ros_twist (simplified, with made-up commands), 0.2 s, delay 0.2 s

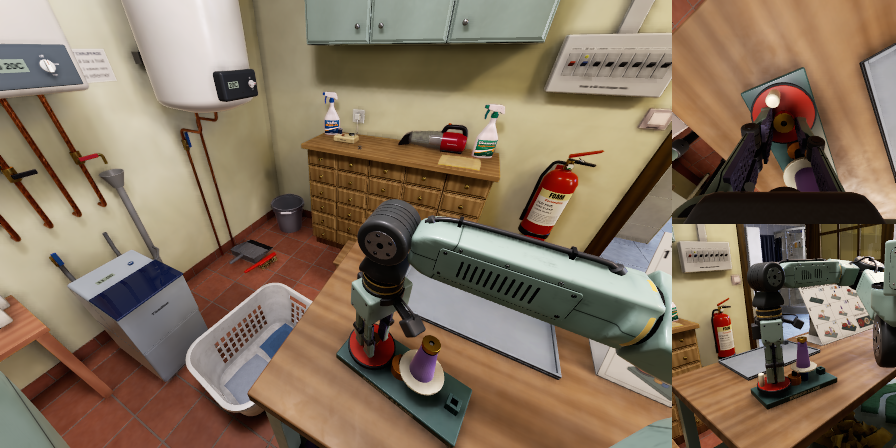R 509 113 909, 0 0 -100, 85 -52 0, 29. Base. Camera 233 43 1355, 72 40 -57, 49 -87 0

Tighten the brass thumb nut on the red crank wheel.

twist: {linear: {x: 0.009, y: 0.001, z: 0.000}, angular: {x: 0.02, y: 0.01, z: 2.25}}
gripper: {position: 0.040}
cmd_vel: {linear: {x: 0.000, y: 0.000}, angular: {z: 0.00}}
